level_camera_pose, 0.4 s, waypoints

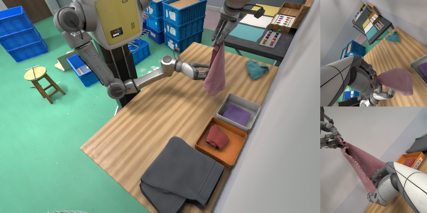R 226 579 715, 97 11 21, 21 0 -98, 21, tips 15 32 134, 25 69 135, 7 69 135, -11 69 132. L 228 392 663, -32 94 -7, -40 -20 -89, 2, tips 18 -45 132, 25 -62 135, 7 -64 135, -11 -59 132. Base. Camera 1601, -5 78 63, 100 7 0
R557645429597511521521500402021t500500500i500500500m500500500r500500500 L557598416468594493460480411002t500500500i500500500m500500500r500500500 B500500500

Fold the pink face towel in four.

R557645428597511521521500402010t500505500i500494500m500492500r500490500 L557598416468594493460480411000t500490496i498508497m500504498r500499500
